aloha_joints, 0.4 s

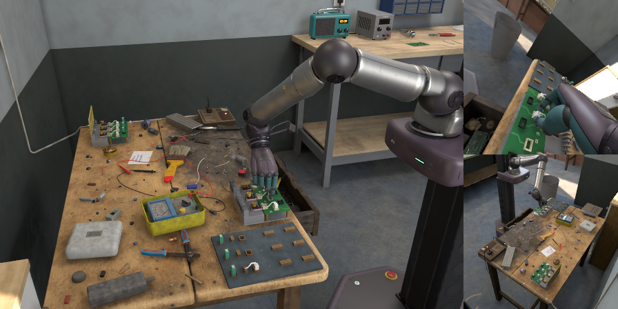R joints -3 71 -47 87 -99 -89 23, 494 -105 52, -1 7 -100, 11 99 7, 1, tips 15 36 124, 16 58 126, 7 45 63, -10 43 56, -22 42 51. Torso joints 693. Base. Camera 860 867 714, -22 -86 -46, -97 25 -1
[-0.048, 1.241, -0.818, 1.520, -1.733, -1.545, 0.405, 0.01, 0.015, 0.036, 0.124, 0.016, 0.058, 0.126, 0.007, 0.045, 0.063, -0.010, 0.043, 0.056, -0.022, 0.042, 0.051, 0.693, 0.000, 0.000, 0.000]

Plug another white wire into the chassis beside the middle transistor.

[-0.048, 1.242, -0.818, 1.520, -1.733, -1.545, 0.405, 0.10, 0.015, 0.029, 0.124, 0.015, 0.065, 0.126, 0.007, 0.045, 0.065, -0.010, 0.042, 0.058, -0.021, 0.041, 0.051, 0.693, 0.000, 0.000, 0.000]
